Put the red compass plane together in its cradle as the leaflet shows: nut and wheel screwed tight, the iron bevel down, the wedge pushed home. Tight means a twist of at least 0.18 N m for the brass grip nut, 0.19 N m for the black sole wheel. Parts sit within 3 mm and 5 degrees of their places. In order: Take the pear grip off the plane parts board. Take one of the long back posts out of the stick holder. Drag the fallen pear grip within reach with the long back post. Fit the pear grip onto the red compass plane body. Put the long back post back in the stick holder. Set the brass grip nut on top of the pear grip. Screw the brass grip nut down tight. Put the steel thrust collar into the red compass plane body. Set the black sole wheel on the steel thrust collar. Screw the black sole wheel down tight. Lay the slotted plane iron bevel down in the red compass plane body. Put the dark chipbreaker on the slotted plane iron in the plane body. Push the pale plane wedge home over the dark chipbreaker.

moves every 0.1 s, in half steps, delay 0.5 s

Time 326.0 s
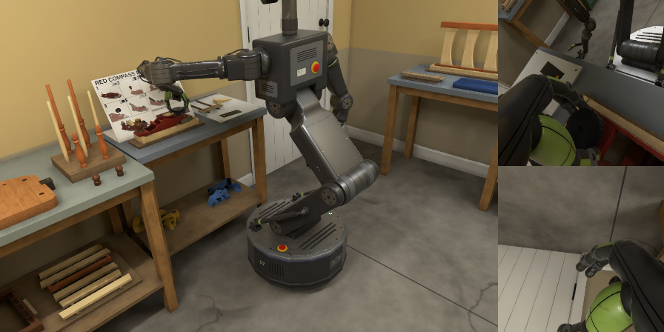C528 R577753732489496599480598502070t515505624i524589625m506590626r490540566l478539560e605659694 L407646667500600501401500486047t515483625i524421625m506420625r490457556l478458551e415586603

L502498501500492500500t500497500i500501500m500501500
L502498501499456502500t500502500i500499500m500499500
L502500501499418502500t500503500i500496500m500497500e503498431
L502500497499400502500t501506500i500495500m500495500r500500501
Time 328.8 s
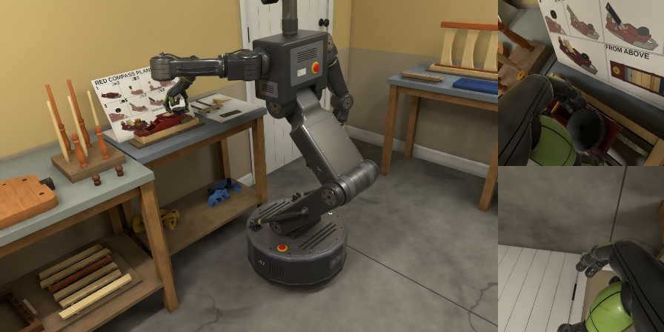C528 R577753732489496599479598501070t515505624i524589625m506590626r490540566l478539560e606660694 L408646667500600501594500534062t515492625i524415625m506415625r490460566l478461560e416583600

hold
hold
L501500498500502500500t500497500i500505500m500505500
L501498498
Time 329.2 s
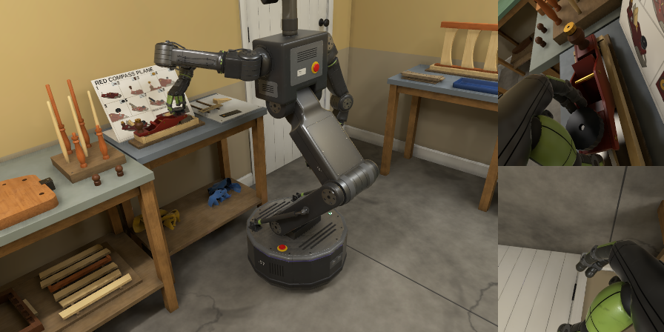C528 R577753732489496599479598501070t515505624i524589625m506590626r490540566l478539560e606660694 L408646668499600500552500585062t515492625i524415625m506415625r490460566l478461560e417575619

L500498500500502500500i500505500m500505500
L500498500t500497500i500505500m500505500
L500498500500502500500t500497500i499500500m500500499
Lt500496500m500499500
